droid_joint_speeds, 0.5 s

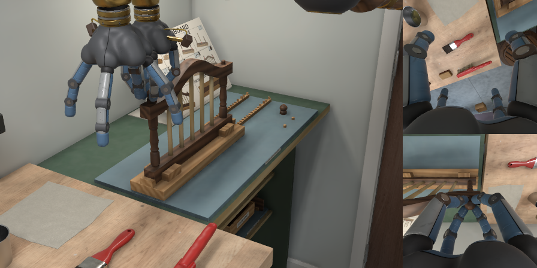R joints -59 93 94 66 86 88 149, 765 121 292, 0 0 -100, 91 42 0, 19, tips 0 -19 178, 19 0 178, 1 20 178, -19 0 178. L joints 54 102 -95 88 -78 85 -57, 745 382 350, 0 0 -100, 0 -100 0, 195, tips 0 110 179, 110 0 179, 0 -110 179, -110 0 179. Torso joints 454. Base. Camera 399 1294 777, 18 -88 -44, -98 -20 -1

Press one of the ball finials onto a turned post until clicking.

[0.00, -0.01, 0.01, 0.01, 0.01, -0.01, 0.00, 0.98, 0.000, 0.000, 0.000, 0.000, 0.000, 0.000, 0.000, 0.000, 0.000, 0.000, 0.000, 0.000, 0.00, 0.00, 0.00, 0.00, 0.00, 0.00, 0.00, 0.00, 0.000, 0.000, 0.000, 0.000, 0.000, 0.000, 0.000, 0.000, 0.000, 0.000, 0.000, 0.000, 0.000, 0.000, 0.000, 0.000]
